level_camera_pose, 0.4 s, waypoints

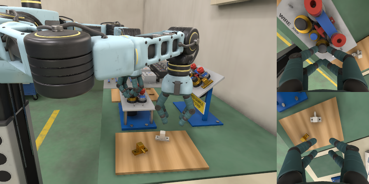R 112 256 493, 1 100 1, 98 0 -20, 31, tips 19 -23 131, 19 24 131, -19 23 131, -19 -23 131. L -26 268 708, 0 100 0, 86 0 -51, 17, tips 19 15 130, 19 -18 131, -19 -5 126, -19 5 127. Base. Camera 392, 1 34 94, 100 -3 0
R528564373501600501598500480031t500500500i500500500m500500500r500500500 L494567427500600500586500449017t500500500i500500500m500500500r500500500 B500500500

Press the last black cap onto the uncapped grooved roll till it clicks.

Rt500499500i500500501 L493569427500600501586500449003t500477490i500535481m500520488r500480488 B501501500
